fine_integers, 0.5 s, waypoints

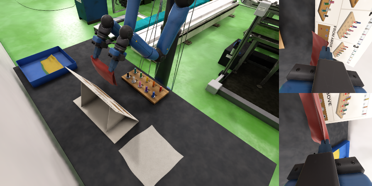R 565 -11 216, 54 5 -84, 84 8 54, 2. L 550 160 216, 54 4 -84, 84 8 54, 2. Base. Camera 855 791 786, -43 -51 -75, -79 62 3
56493,-1098,21597,18183,19933,5893,234,55010,16038,21559,18193,19885,5794,234,0,0,0

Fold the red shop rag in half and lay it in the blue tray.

56413,-1026,21643,18174,19922,5893,0,55050,16081,21620,18185,19878,5798,0,4993,-13216,-42
